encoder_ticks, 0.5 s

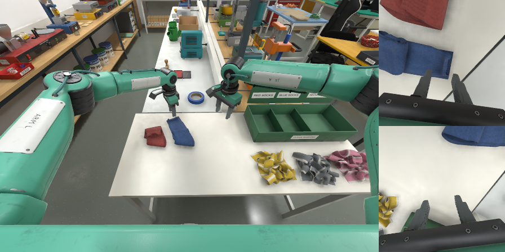R joints 96 35 -101 95 -86 82 -70, 619 -155 175, 0 0 -100, 77 64 0, 50. L joints 89 14 -110 58 104 -73 -23, 730 93 76, -6 -3 -100, 90 43 -7, 40. Torso joints 698. Base. Head 0 49. Camera 135 -1 636, 66 0 -75, 0 -100 0
3137,2441,898,3127,1067,2976,1248,50,3061,2204,798,2707,3230,1212,1789,40,698,0,0,2048,2047,2601

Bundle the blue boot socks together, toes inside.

3137,2441,898,3127,1067,2976,1248,50,3034,2191,797,2675,3217,1222,1777,37,698,0,0,2048,2047,2601
